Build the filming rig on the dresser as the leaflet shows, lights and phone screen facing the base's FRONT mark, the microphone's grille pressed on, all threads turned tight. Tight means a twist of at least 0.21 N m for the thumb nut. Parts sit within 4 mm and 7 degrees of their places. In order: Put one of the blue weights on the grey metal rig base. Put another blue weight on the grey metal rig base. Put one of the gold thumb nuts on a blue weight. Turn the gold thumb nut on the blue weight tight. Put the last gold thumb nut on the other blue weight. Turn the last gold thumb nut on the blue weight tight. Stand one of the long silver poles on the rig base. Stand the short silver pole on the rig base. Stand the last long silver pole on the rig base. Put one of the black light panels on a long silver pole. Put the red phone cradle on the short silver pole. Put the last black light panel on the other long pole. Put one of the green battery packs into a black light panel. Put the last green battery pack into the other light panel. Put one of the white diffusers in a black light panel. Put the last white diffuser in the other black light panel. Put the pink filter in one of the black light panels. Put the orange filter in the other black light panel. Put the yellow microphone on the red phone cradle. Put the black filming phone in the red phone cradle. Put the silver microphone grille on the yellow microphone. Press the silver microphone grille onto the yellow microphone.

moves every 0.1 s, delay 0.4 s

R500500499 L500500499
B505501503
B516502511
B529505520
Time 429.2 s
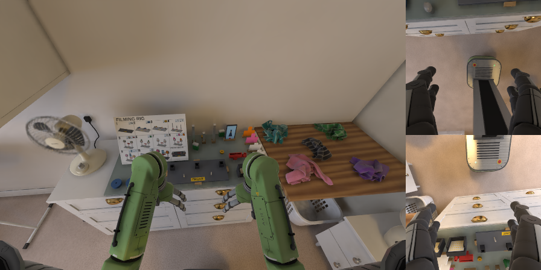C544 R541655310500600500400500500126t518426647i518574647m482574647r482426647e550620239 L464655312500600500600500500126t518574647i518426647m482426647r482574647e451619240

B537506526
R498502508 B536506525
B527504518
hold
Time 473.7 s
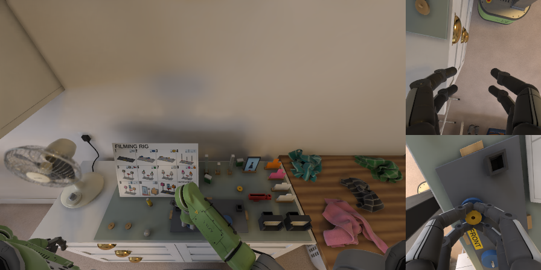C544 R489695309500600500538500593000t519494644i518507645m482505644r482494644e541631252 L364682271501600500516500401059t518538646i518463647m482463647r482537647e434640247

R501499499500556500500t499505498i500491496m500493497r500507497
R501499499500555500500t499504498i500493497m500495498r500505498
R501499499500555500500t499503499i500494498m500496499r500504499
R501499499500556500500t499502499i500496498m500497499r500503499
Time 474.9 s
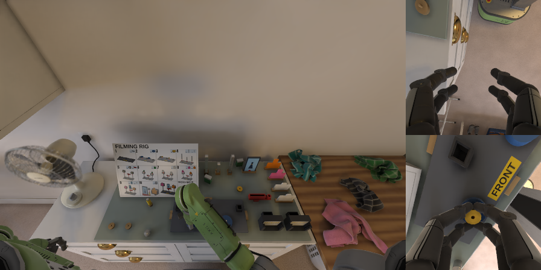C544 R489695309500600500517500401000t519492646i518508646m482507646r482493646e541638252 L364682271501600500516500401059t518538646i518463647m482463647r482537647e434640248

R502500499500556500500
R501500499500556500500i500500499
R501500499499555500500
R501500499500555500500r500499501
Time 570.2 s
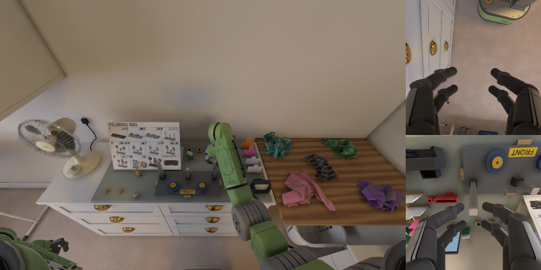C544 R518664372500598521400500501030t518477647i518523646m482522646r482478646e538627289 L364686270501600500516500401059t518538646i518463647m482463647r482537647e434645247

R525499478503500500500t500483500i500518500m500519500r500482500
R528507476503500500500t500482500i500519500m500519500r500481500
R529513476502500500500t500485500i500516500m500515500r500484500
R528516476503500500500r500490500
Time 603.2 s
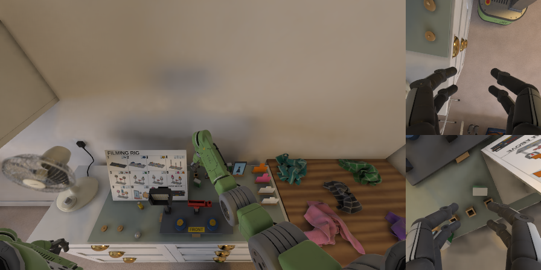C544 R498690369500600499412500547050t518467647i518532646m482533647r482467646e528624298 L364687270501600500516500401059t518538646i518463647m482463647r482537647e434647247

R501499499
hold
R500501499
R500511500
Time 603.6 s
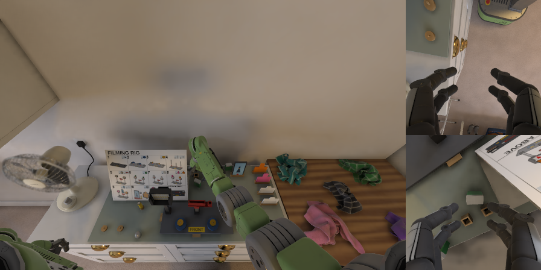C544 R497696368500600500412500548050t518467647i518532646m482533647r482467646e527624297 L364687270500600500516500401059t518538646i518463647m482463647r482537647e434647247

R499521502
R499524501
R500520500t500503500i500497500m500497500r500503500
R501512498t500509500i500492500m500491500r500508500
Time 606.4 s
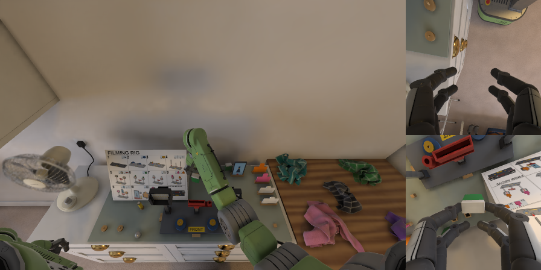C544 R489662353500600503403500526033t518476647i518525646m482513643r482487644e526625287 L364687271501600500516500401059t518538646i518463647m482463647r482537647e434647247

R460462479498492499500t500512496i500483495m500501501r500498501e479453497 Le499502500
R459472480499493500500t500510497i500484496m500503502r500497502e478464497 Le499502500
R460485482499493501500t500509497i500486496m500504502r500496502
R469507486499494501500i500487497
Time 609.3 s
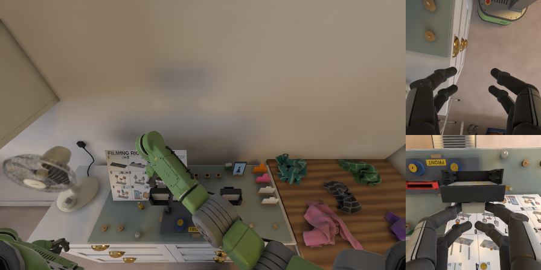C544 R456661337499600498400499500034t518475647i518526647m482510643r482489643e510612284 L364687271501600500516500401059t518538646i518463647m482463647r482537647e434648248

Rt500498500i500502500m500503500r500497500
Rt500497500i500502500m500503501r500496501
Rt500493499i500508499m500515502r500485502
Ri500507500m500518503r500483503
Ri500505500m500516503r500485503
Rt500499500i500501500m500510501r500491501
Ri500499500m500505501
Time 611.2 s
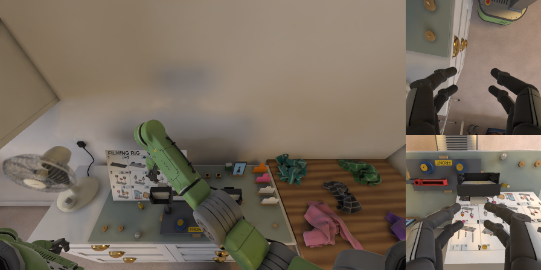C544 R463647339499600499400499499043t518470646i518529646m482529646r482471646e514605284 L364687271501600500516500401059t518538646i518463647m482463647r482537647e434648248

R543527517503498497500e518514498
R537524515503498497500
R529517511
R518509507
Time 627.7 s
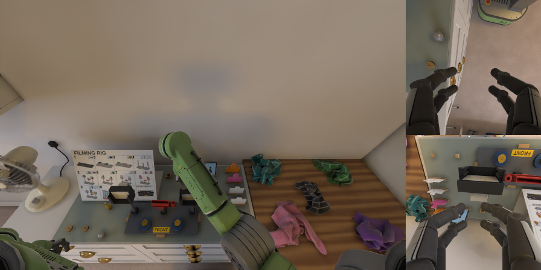C544 R493648338511598517402513486020t518482646i518518645m482517646r482483645e532612269 L364688271501600500516500401059t518538646i518463647m482463647r482537647e434648248

R550527501500463504500t500496502m500506502
R549529496499463504500
R549532492499464504500i500504501m500504501
R547534488499466503500r500499501
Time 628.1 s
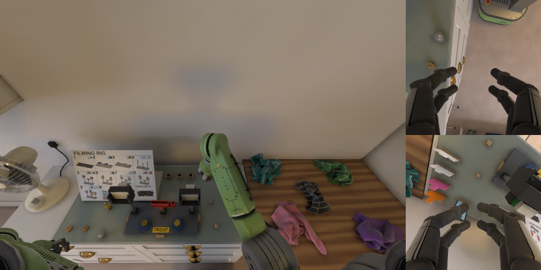C544 R515656345494598520421508439000t518491644i518507643m482507643r482493643e544619263 L364687271501600500516500401059t518538646i518463647m482463647r482537647e433648248

R542536484498469502500
R534536482498474502500
R522532485499482501500
R509526491500490500500
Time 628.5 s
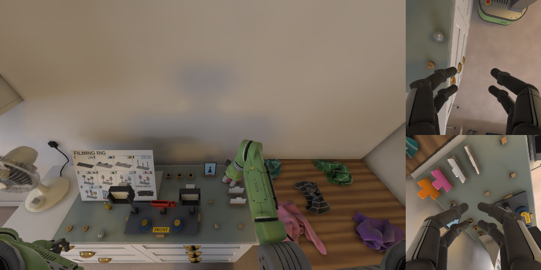C544 R536670343478597511464502407015t518484647i518516647m482516646r482484646e551622260 L364687271501600500516500401059t518538646i518463647m482463647r482537647e433648248

R501517497500496500500
R499508499
hold
hold
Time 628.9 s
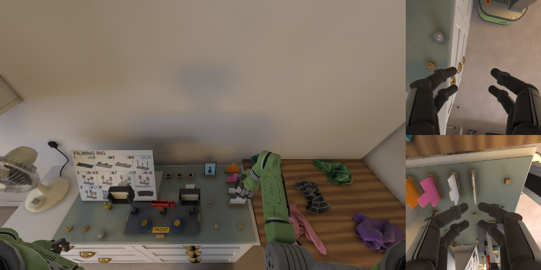C544 R548685336473596500497499400016t518484647i518516647m482516647r482484647e553624260 L364687271501600500516500401059t518538646i518463647m482463647r482537647e433648248

hold
R497510499500500499500
R494520499501499499500
R493522499
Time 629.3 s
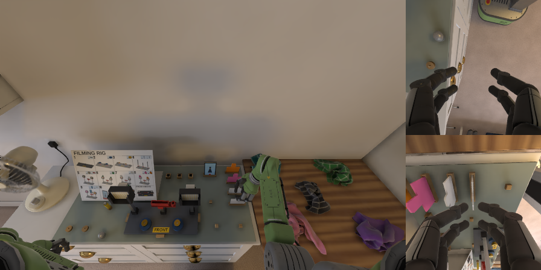C544 R548688336473596499499499400016t518484647i518516647m482516647r482484647e553625260 L364687271501600500516500401059t518538646i518463647m482463647r482537647e433648248

R494519499t500503500i500497500m500497500r500503500
R497511499t500505500i500495500m500495500r500505500
R500503499t500505500i500495500m500495500r500505500
Rt500505500i500495500m500495500r500505500
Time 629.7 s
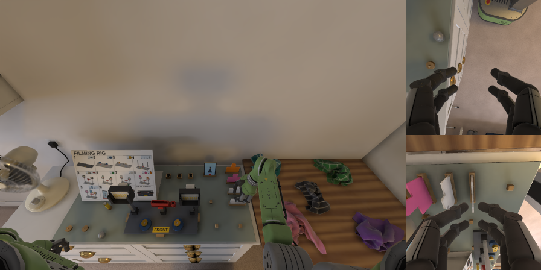C544 R545695336474597500500500400016t518484647i518516647m482516647r482484647e553627260 L364687271501600500516500401059t518538646i518463647m482463647r482537647e433648248

Rt500505500i500495500m500495500r500506500
Rt500505500i500495500m500495500r500506500
R501498500t500501500i500499500m500494500r500505500
R501489499t500508496i500487494m500489495r500511495
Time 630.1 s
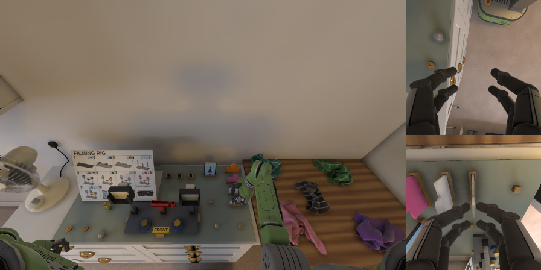C544 R544698336474597500500500400006t518489647i518512647m482512647r482489647e552628260 L364687271501600500516500401059t518538646i518463647m482463647r482537647e433648248

R501478499t500516491i500476486m500478487r500522487
R496466501t500522487i500468480m500471480r500530480
R488457504499500500500r500528481
R476455508t500521488r500529481
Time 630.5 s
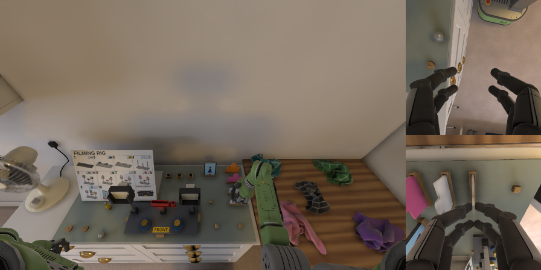C544 R544697336474597500500500400001t518492647i518510648m482507647r482493647e552628260 L364687271501600500516500401059t518538646i518463647m482463647r482537647e433648248

R465458511499500500500i500469481m500472482
R457463512
R453468511499500501500e488486518
R451472509e486487519
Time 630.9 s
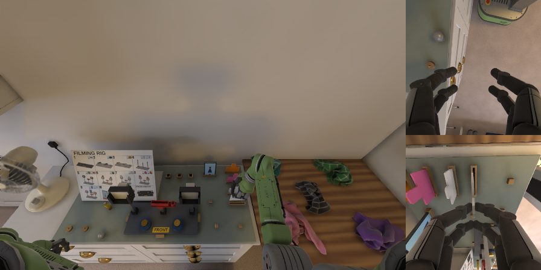C544 R539679339475597500500500400000t518494646i518508646m482505645r482495646e551623262 L364687271500600500516500401059t518538646i518463647m482463647r482537647e433648248

R450473507499500501500e484488519
R449475505e482489519
R448476503499500501500e480489518
R447477501e478489517
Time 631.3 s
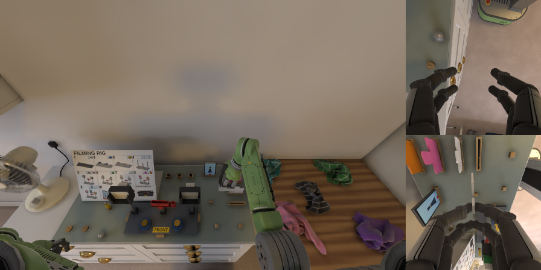C544 R518665344475597499500499400000t518494646i518508646m482505646r482495646e546617269 L364688271501600500516500401059t518538646i518463647m482463647r482537647e433649248

R447478500499500501500e476489516
R447478498e475488515
R447479496e473487514
R447479493499500501500e472487512
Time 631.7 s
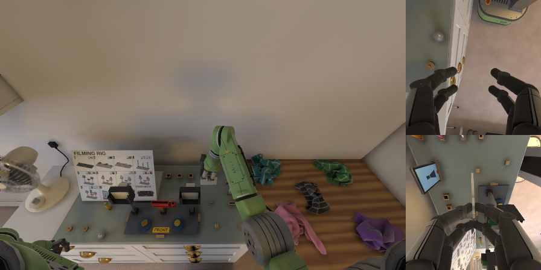C544 R498656346475597497500497400000t518494646i518508646m482505646r482495646e537612277 L364688271501600500516500401059t518538646i518463647m482463647r482537647e433649248

R447479492e470484512
R447480490
R447480489500501501500
R448481487499501501500
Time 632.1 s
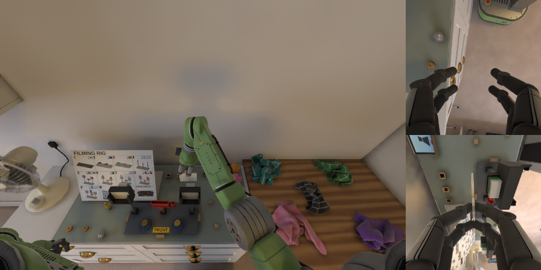C544 R474647345475597496500496400000t518494646i518508646m482505646r482495646e525606283 L364687271501600500516500401059t518538646i518463647m482463647r482537647e433649247

R448481485499500501500
R448482483
R449483481500500501500
R449487478
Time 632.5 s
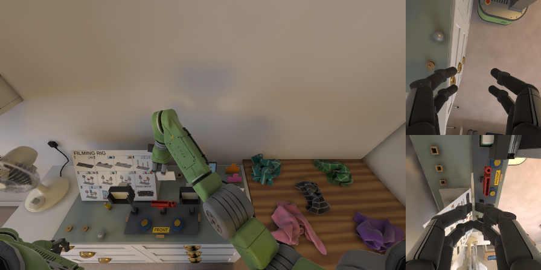C544 R450638341475597494499494400000t518494646i518508646m482505646r482495646e512598287 L364687271500600500516500401059t518538646i518463647m482463647r482537647e434649247

R451490477500500501500
R459499479
R470508483500500501500
R484516490
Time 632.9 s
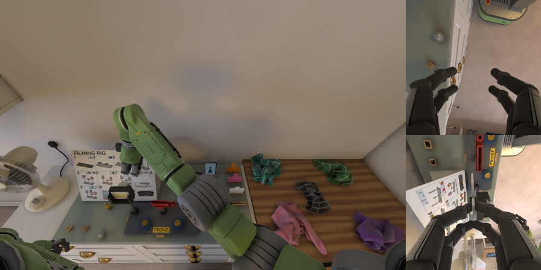C544 R427631333475596493500493400000t518494646i518508646m482505646r482495646e497589287 L364687271500600500516500401059t518538646i518463647m482463647r482537647e434649247

R496519496
R502513499
hold
R502500500500500501500
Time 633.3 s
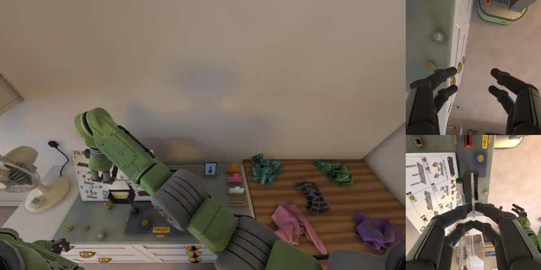C544 R410632325475597492500492400000t518494646i518508646m482505646r482495646e488585286 L364688271501600500516500401059t518538646i518463647m482463647r482537647e434649248

hold
hold
R499503501499501499500 L501499499
R498507503498502499500
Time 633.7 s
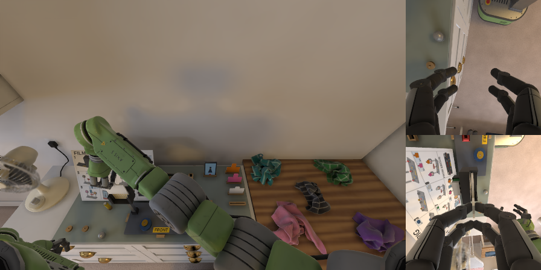C544 R409636325474596492500492400000t518494646i518508646m482505646r482495646e488588285 L364687271500600500516500401059t518538646i518463647m482463647r482537647e434649247

R499509502
R502513499
R502517497500500500500
R502522496
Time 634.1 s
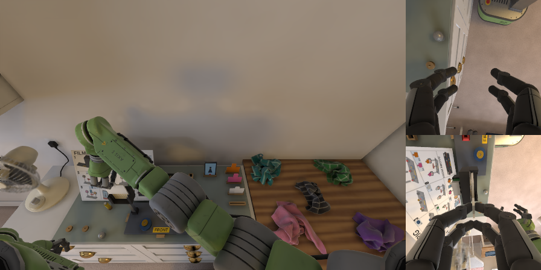C544 R409638326475596491499491400000t518494646i518508646m482505646r482495646e487586287 L364687271501600500516500401059t518538646i518463647m482463647r482537647e434649248

R502523497
R502520497
R502511498
hold
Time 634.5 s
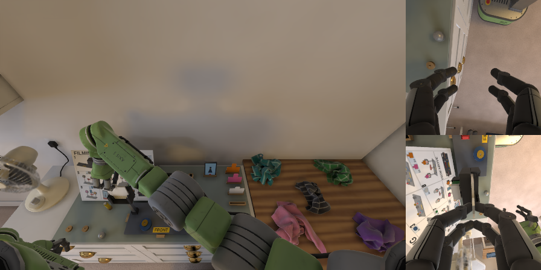C544 R408645326475596490498490401000t518494646i518508646m482505646r482495646e487589286 L364687271501600500516500401059t518538646i518463647m482463647r482537647e434649247

R502501498
hold
hold
Rt500516492i500475487m500478487r500522487
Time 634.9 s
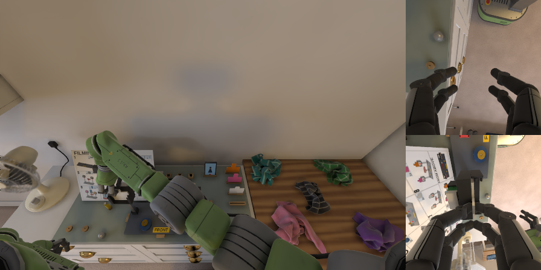C544 R408652325475596491498490401000t518494646i518508646m482505646r482495646e487592286 L364687271501600500516500401059t518538646i518463647m482463647r482537647e434649248

Rt500506497i500491496m500492496r500508496
Rt500499500i500501500m500501500r500499500
Rt500499500i500501500m500501500r500499500
Rt500498500i500501500m500501500r500499500
Rt500497500i500501499m500502499r500498499
Rt500493501i500504500m500506500r500494500
Rt500490501i500507499m500507500r500492500
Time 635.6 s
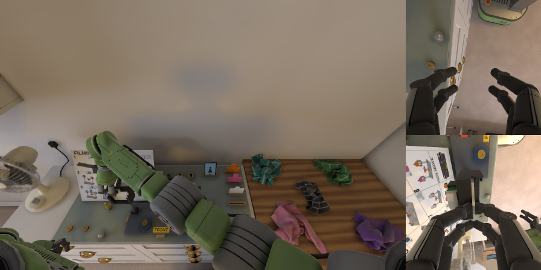C544 R408652325475596491498490401001t518493646i518510647m482507646r482493646e487592286 L364687271501600500516500401059t518538646i518463647m482463647r482537647e434649248

Rt500489502i500505500m500506501
Rt501490501i500502500
R502499499t501491502m500502501
R505490500
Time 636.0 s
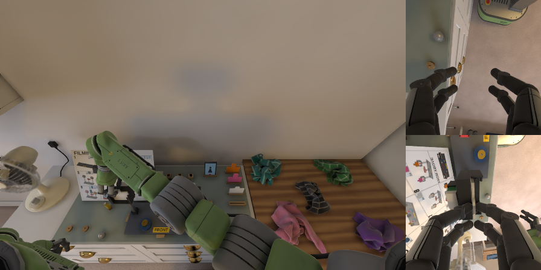C544 R408652325475596491498490401006t518490645i518513646m482510646r482490646e487592286 L364687271501600500516500401059t518538646i518463647m482463647r482537647e434649248

R508480501500501500500m500501500
R511475502500506501500t500503500e507499498
R515476503500513502500t500505499e512505496 Le499499500
R524481506501524503500t500505499
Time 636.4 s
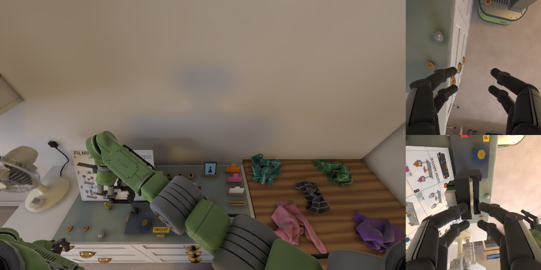C544 R409650325475596491498490401021t519479647i518516646m482515647r482485646e488592286 L364687271501600500516500401059t518538646i518463647m482463647r482537647e434649248

R533485509502533503500
R537489510503537503500
R538493510503538503500
R538497509503539502500
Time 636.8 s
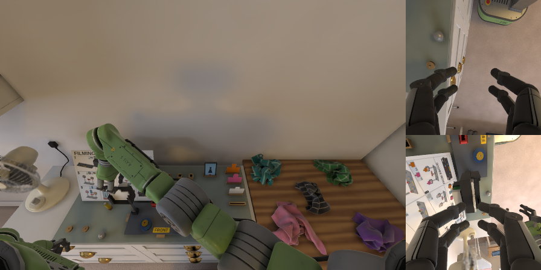C544 R414642327472596495483490402018t519482647i518516646m482516647r482485646e495597284 L365688271501600500516500401059t518538646i518463647m482463647r482537647e434649247

R538499509504539502500
R538501508505539501500
R539503508504539500500
R539504508504538499500
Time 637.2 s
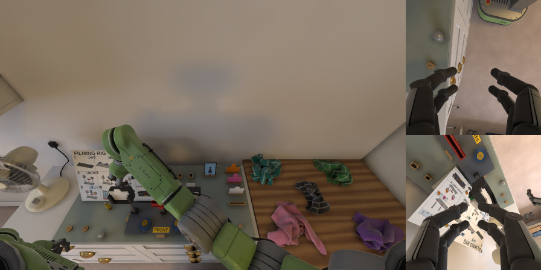C544 R429638333470594516434492425017t519483646i518516646m482516647r482484646e505609277 L364688271501600500516500401059t518538646i518463647m482463647r482537647e434649248

R540506508505539498500
R542508508505539498500
R544509509505539498500
R546511509504539496500
